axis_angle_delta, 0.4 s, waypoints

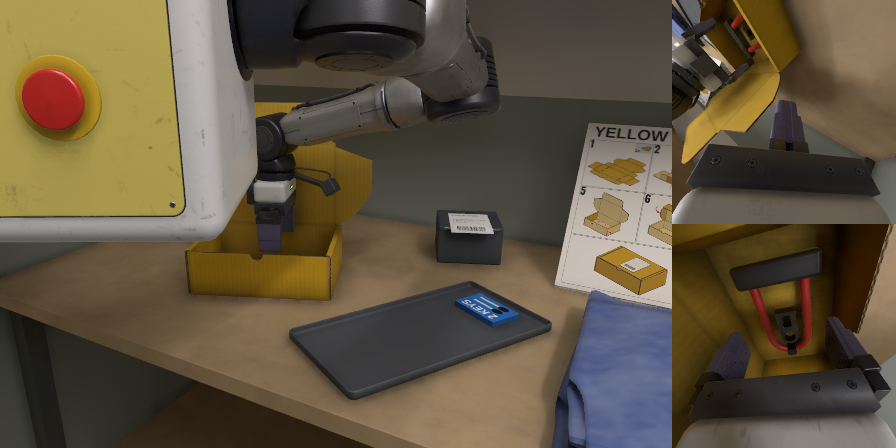R 529 -114 86, 0 0 -100, -99 13 0, 94. L 642 110 167, -8 -70 -71, 70 46 -54, 0. Base. Camera -416 -222 417, 95 1 -31, 0 -100 -1

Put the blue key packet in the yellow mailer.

right position: -3.0 -6.9 3.7; rotation: -0.03 0.02 -1.00 11.3; gripper: 6.6
left position: 0.0 0.0 0.0
base: 0.0 0.0 0.0
